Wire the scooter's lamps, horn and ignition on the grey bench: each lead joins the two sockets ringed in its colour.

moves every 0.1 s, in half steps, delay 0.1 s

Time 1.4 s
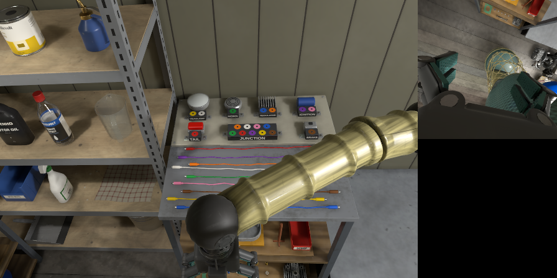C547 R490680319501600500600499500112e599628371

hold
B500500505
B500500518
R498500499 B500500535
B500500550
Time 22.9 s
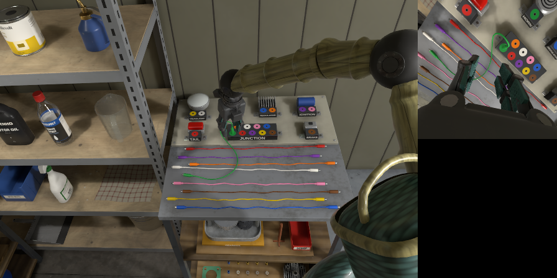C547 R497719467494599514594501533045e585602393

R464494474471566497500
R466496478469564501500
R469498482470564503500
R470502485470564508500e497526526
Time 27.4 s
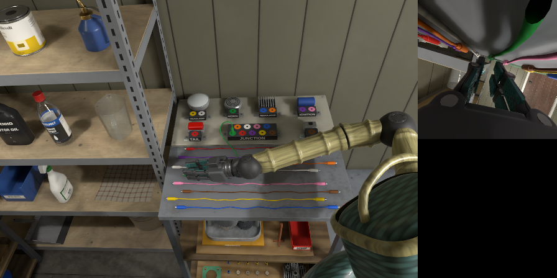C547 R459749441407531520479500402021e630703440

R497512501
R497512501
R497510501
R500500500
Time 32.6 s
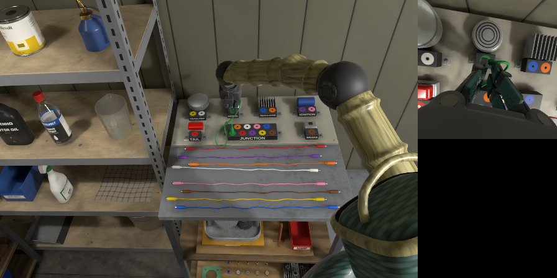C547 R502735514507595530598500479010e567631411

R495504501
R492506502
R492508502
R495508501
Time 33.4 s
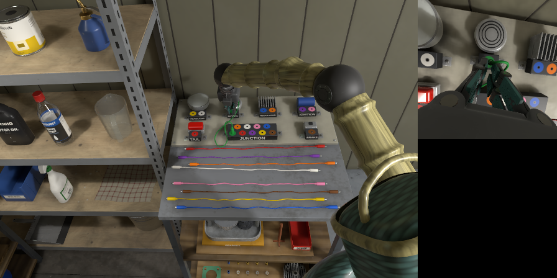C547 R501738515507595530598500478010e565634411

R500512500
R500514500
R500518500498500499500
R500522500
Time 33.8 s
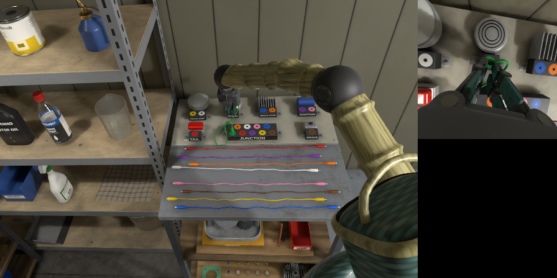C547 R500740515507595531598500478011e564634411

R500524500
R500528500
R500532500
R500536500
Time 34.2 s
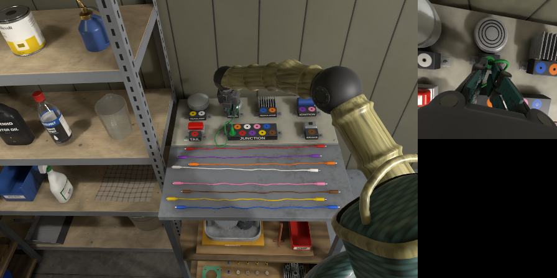C547 R500740515508594532598499478011e563634411

R499498502497500501500
hold
hold
hold
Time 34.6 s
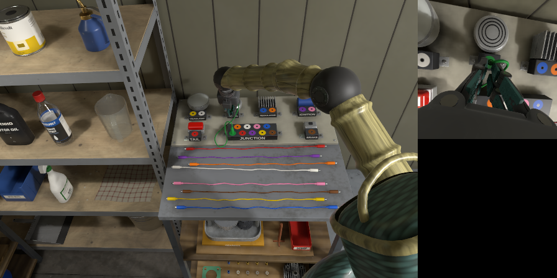C547 R500741515508595530598499478011e563635411

hold
hold
R500494500500498500500
R500492500
hold
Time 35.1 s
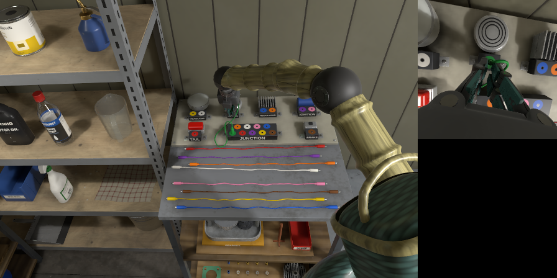C547 R500741515508595530598499478011e564635412

hold
R501498498500500500500
hold
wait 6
R500496500500500500510
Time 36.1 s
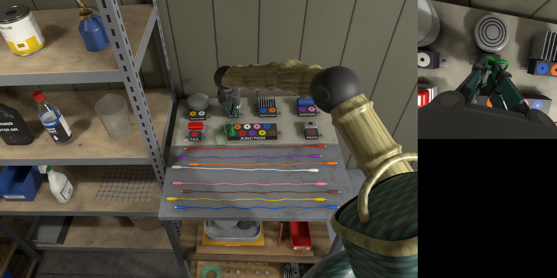C547 R501741515507595530598499479011e564635412

R501488498500500500512
R501470494
R505450484500500500505
R521428468498496499500
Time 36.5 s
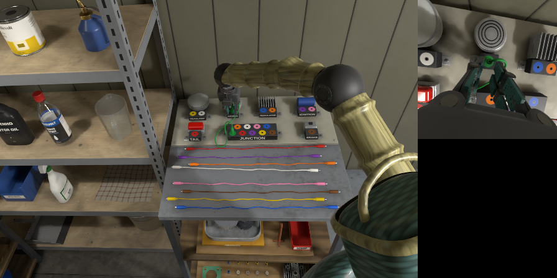C547 R501737514507595530598499479026e564633411

R541414454496488500506
R561424448486470501500
R574444448476454502506e635452511
R579466456469444501500
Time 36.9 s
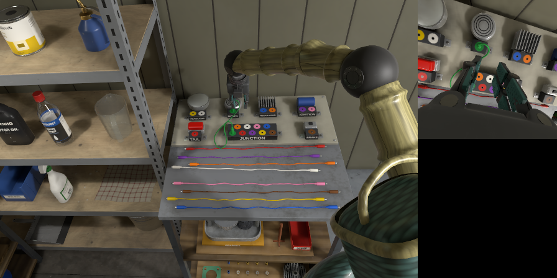C547 R511720504503597524600498495037e576618405

R579476460465440496505
R574484460464438490500
R571490465463440488500
R571496470462442482500
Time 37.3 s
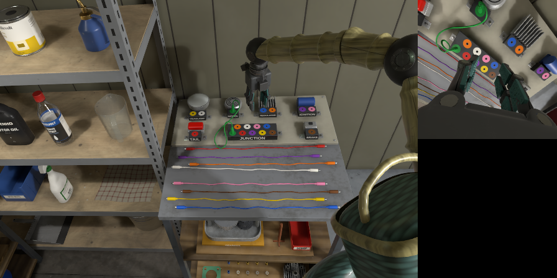C547 R527715495502600500592498539046e602616411

R568502470461442475500e512538530
R564506470463444469500
R563510472463446464500
R559514470466446459500
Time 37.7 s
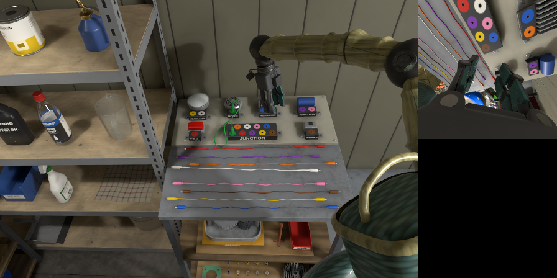C547 R542715489525594478568499574046e606623416

R558518469469448454500
R557524466475452448500
R557528466477454445484
R556536463480456442500e414498477
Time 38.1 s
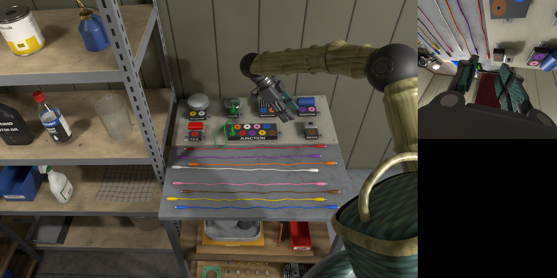C547 R555720482563574477535499594046e596625417

R558544460485460443491e408498472
R559554458490466446500e422510480
R560564461495472453495e441522493
R558568469498482468500e466526506
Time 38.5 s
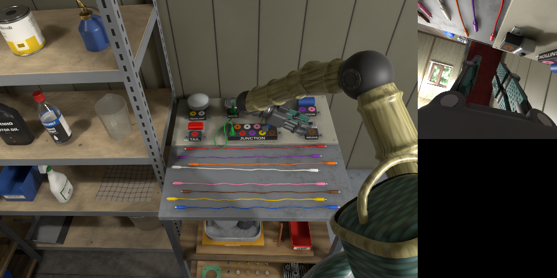C547 R568730474591540492508500600036e579626412

R546564476e492524514
R531550486499498497500e501520514
R517536494e502518513
R505518499500500500500
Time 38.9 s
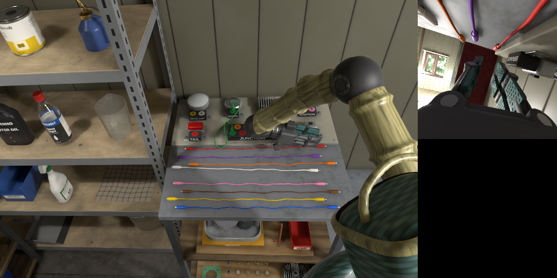C547 R577742469595531498502500600030e575630414

hold
hold
R496502500500494500484
R492506502500486500500
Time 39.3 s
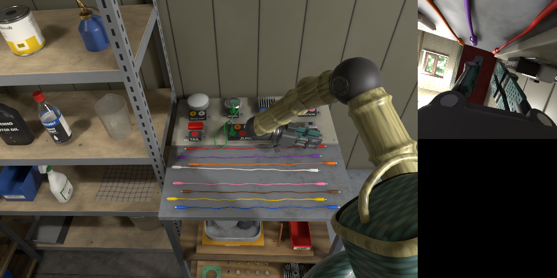C547 R577743469595531498502500600030e575632415

R490512501500484500500
R493518500500484500500
R497520501
R498520499
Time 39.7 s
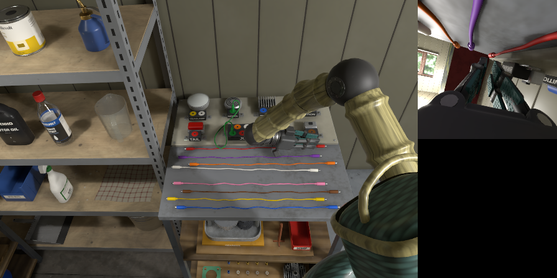C547 R576746470595531509491500600014e573631414

R500516500
R501512498
R499506495e505502503
R499502490
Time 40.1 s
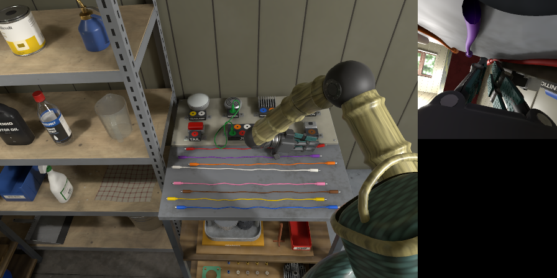C547 R576749469595531509491500600014e572634415

R499502486
R500500484500500500500
R499494490
R500486496499502502516
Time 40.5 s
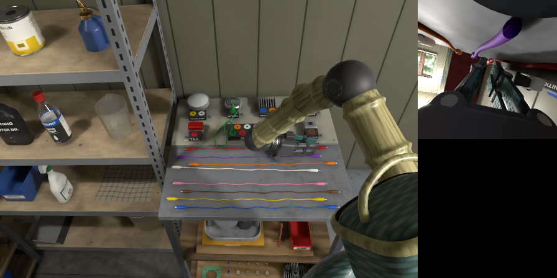C547 R576749467595530509490500600014e572633414

R502480501499508502500
R504480505500516500500
R506484510500518500500
R507488511500516500500
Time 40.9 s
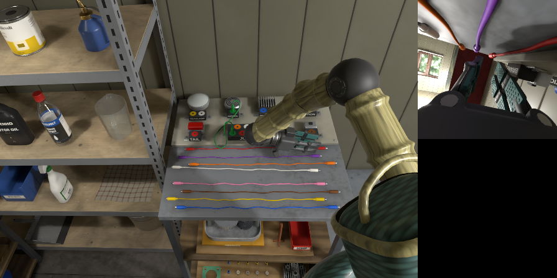C547 R576745468595531502498500600030e573631414

R505492507500510500500
hold
hold
hold
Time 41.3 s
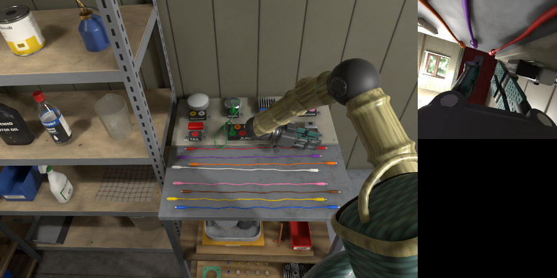C547 R577744469595531496504500600030e574632415

R510504499501496498489e510498503
R520508498501492498500
R522510499498492499500
R515510497498492499500
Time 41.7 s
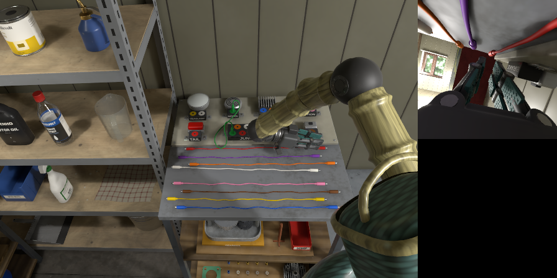C547 R580745469595531500500500600019e576632415

R510514499500494500500
R507518500
R504518500
R503512499
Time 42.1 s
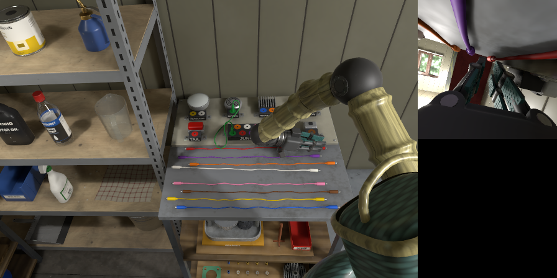C547 R582749469595530503497500600019e576633416

R503506499
R503504499
hold
R500502500500500500481
